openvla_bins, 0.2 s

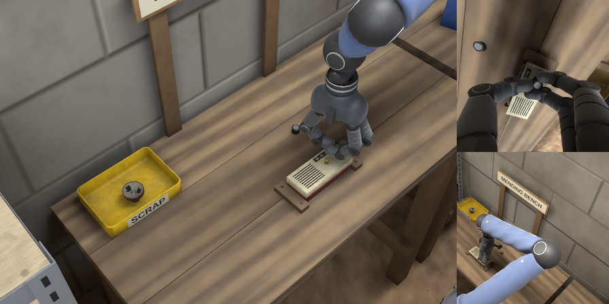R 222 -5 1197, 6 66 75, 87 33 -36, 0, tips 0 -11 157, 15 16 161, -15 -5 155. Base. Camera 1820, -3 -65 -76

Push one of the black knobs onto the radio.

128 128 128 130 147 148 0 128 128 128 128 128 128 128 128 128 128 128 128
